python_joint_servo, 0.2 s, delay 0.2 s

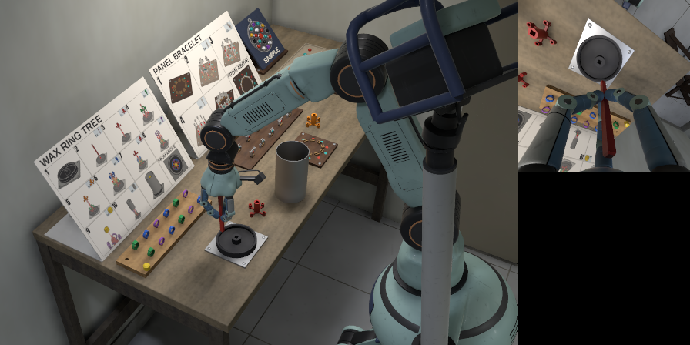R joints -7 15 108 -1 47 -77, 438 54 121, 2 1 -100, 10 99 1, 4, tips 0 -9 146, 9 5 147, -9 5 147. Torso joints 228. Base. Camera -63 1022 1186, 29 -70 -65, -92 -39 1
arm.servo_j([-0.116, 0.258, 1.881, -0.014, 0.814, -1.345])
arm.gripper.move(0.004)
arm.move_thumb(0.000, -0.009, 0.146)
arm.move_index(0.009, 0.005, 0.147)
arm.move_middle(-0.009, 0.005, 0.147)
torso.move(0.228)
base.move(0.000, 0.000, 0.000)

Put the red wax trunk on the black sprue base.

arm.servo_j([-0.086, 0.246, 1.978, -0.007, 0.728, -1.380])
arm.gripper.move(0.000)
arm.move_thumb(0.000, -0.002, 0.142)
arm.move_index(-0.003, 0.000, 0.140)
arm.move_middle(0.004, 0.000, 0.140)
